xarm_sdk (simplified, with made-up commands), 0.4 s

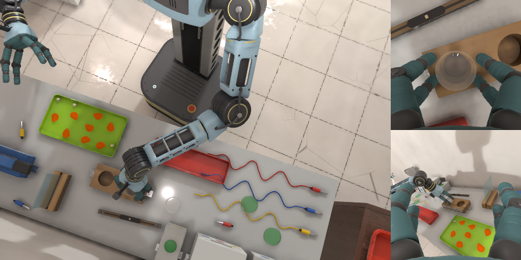R 479 -202 298, 63 77 -7, 71 -62 -33, 112, tips 19 -66 131, 19 66 131, -19 66 131, -19 -66 131. L 619 181 56, 37 -4 -93, -9 -100 0, 52, tips 18 34 131, 19 -34 131, -19 -34 131, -19 34 131. Base. Camera 531 361 1136, -17 -9 -98, -52 85 1
right.set_servo_cartesian([478.7, -202.1, 298.1, -101.9, -70.1, -28.3])
right.set_gripper_position(850)
right.move_thumb(18.6, -65.8, 131.2)
right.move_index(18.6, 65.7, 131.2)
right.move_middle(-18.6, 65.7, 131.2)
right.move_ring(-18.6, -65.7, 131.2)
left.set_servo_cartesian([618.5, 180.7, 56.2, 179.8, -22.0, -5.3])
left.set_gripper_position(399)
left.move_thumb(18.4, 34.5, 130.7)
left.move_index(18.6, -34.1, 131.1)
left.move_middle(-18.6, -33.8, 131.0)
left.move_ring(-18.6, 33.7, 130.9)
base.move(0.0, 0.0, 0.0)

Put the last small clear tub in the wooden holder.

right.set_servo_cartesian([478.5, -202.0, 298.1, -101.9, -70.1, -28.3])
left.set_servo_cartesian([612.9, 181.5, 86.6, 179.8, -22.0, -5.3])
left.set_gripper_position(407)
left.move_thumb(18.4, 35.3, 130.7)
left.move_index(18.6, -35.4, 131.1)
left.move_middle(-18.6, -34.1, 131.0)
left.move_ring(-18.6, 35.3, 130.9)
